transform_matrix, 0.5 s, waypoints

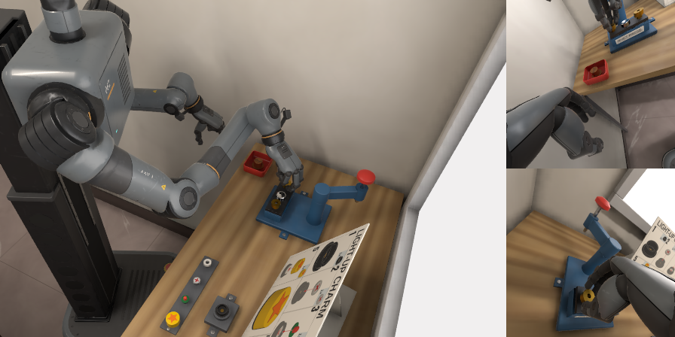R 555 32 82, 1 1 -100, 63 -78 0, 21, tips 15 28 124, 25 66 124, 6 64 124, -13 42 57. L 314 236 44, -10 -1 -99, -99 -5 10, 40, tips 17 -18 123, 26 -75 124, 6 -75 125, -13 -40 67. Base. Camera 386 -759 932, 6 70 -71, 100 -2 6
right matrix: 0.778 0.629 0.011 0.555 0.629 -0.778 0.005 0.032 0.012 0.003 -1.000 0.082; gripper: 0.021; thumb: 0.015 0.028 0.124; index: 0.025 0.066 0.124; middle: 0.006 0.064 0.124; ring: -0.013 0.042 0.057
left matrix: 0.051 -0.993 -0.105 0.314 -0.999 -0.051 -0.010 0.236 0.005 0.105 -0.994 0.044; gripper: 0.040; thumb: 0.017 -0.018 0.123; index: 0.026 -0.075 0.124; middle: 0.006 -0.075 0.125; ring: -0.013 -0.040 0.067
base: 0.000 0.000 0.000

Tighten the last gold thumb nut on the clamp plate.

right matrix: 0.053 0.999 0.008 0.554 0.999 -0.053 -0.001 0.032 0.000 0.008 -1.000 0.086; gripper: 0.033; thumb: 0.017 0.022 0.124; index: 0.025 0.071 0.124; middle: 0.006 0.071 0.124; ring: -0.013 0.041 0.062
left matrix: 0.051 -0.993 -0.104 0.314 -0.999 -0.051 -0.010 0.236 0.005 0.105 -0.994 0.044; gripper: 0.041; ring: -0.013 -0.040 0.066
